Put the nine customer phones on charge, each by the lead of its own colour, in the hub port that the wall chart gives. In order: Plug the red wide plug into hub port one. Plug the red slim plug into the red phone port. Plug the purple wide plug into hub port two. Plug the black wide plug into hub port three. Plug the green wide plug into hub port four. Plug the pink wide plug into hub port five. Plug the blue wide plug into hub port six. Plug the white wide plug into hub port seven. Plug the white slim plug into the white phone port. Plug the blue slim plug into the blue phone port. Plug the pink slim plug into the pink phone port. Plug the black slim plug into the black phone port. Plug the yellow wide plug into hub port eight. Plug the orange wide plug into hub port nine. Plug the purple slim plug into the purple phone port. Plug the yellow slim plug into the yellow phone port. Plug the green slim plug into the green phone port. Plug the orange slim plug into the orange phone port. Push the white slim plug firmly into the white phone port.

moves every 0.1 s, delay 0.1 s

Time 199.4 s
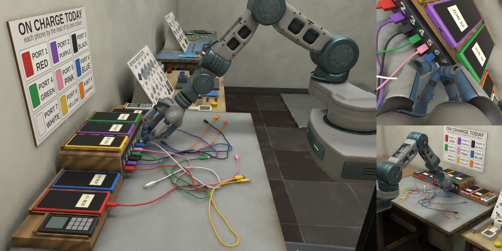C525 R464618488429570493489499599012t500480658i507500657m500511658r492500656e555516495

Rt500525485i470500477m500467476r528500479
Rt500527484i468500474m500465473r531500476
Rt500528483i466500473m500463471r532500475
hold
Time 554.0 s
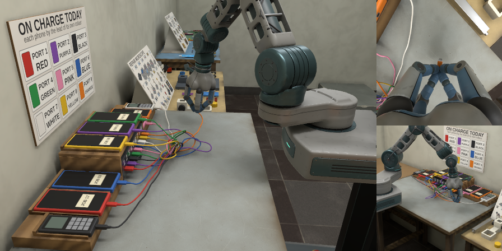C525 R507612535491599512599510489000t500487658i515500657m500506656r489500655e539499481

R478500504501481500500
R477501504500481500500
R477503504500481501500
R476505503500482501500
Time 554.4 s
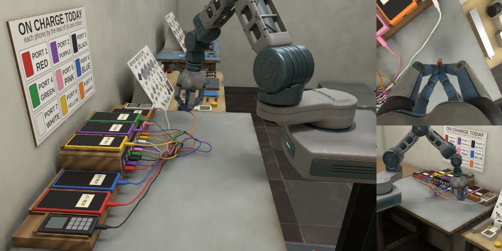C525 R497612537488599509598510518000t500487658i515500657m500506656r489500655e535501485

R475505502500482501500
R474506502501481501500e488514508
R474507503501481501500
R474508502500481500500
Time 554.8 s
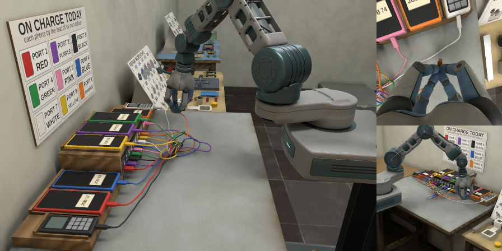C525 R486614538485599506589511544000t500487658i515500657m500506656r489500655e530506489

R475508503500482500500
R478506502500484501500
R483504501501488501500
R491502501501493501500
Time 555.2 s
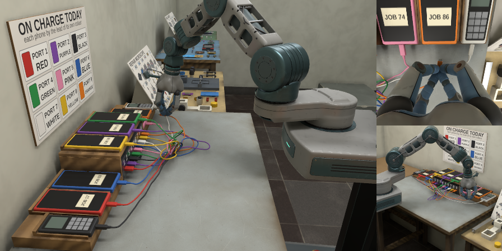C525 R476618539484599501574511567000t500487658i515500657m500506656r489500656e524512493

hold
hold
hold
R494500502496498500500
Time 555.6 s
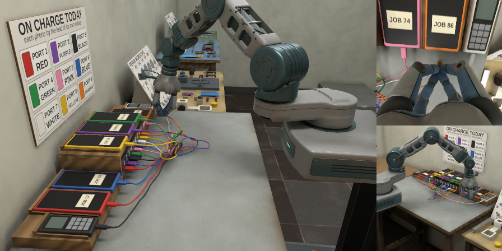C525 R473618539483599501569511571000t500487658i515500657m500506656r489500656e523513494

R488499504492496499500
R489500505494496499500
R492500503497498500500
R495499500
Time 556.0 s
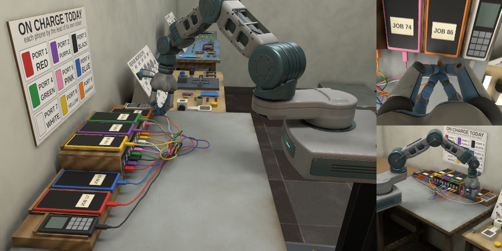C525 R470618540484599493567516573000t500487658i515500657m500506656r489500656e522516499

R498500501
R498500501
R498500499
hold
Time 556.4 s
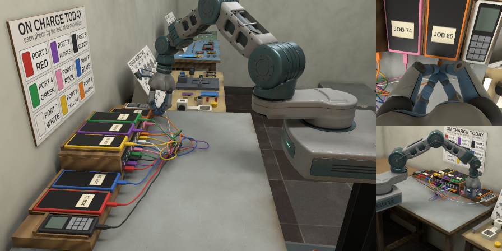C525 R468618540484598492566516573000t500487658i515500657m500505655r489500655e521517501

hold
hold
R498499500
hold
hold
